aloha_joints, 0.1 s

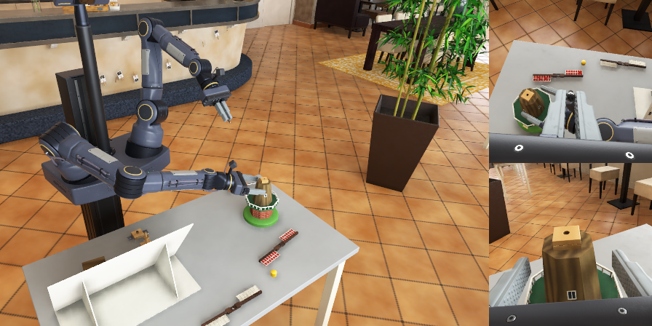R joints -8 102 55 64 -6 -19 100, 573 338 168, 53 81 -26, 84 -54 0, 90. L joints 23 -14 19 119 -3 24 163, 456 259 460, 76 -11 -64, -14 -99 0, 9. Torso joints 582. Base. Camera 1297 -647 1018, -54 66 -52, 75 66 5
[0.395, -0.244, 0.339, 2.072, -0.047, 0.426, 2.850, 0.09, -0.137, 1.786, 0.959, 1.118, -0.103, -0.340, 1.740, 0.82, 0.582, 0.000, 0.000, 0.000]

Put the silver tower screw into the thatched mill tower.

[0.395, -0.244, 0.339, 2.072, -0.047, 0.426, 2.849, 0.00, -0.195, 1.828, 0.979, 0.996, -0.111, -0.288, 1.742, 0.82, 0.582, 0.000, 0.000, 0.000]
